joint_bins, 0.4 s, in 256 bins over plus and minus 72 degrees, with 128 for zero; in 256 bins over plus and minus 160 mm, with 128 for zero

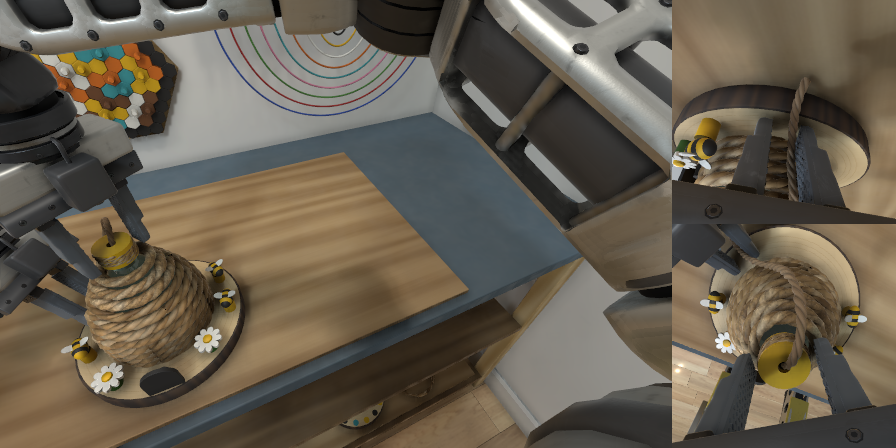R joints 113 -3 -102 76 116 -84 37, 415 87 174, 0 0 -100, 61 -79 0, 47. L joints 85 45 -95 83 118 -77 94, 458 165 46, -24 -45 -86, 88 -47 0, 20. Torso joints 337. Base. Head -24 43. Camera 115 -34 415, 67 -30 -68, -41 -91 0

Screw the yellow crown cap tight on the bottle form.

123 128 134 128 121 123 52 110 128 128 128 128 128 128 128 47 128 128 128 128 128 128
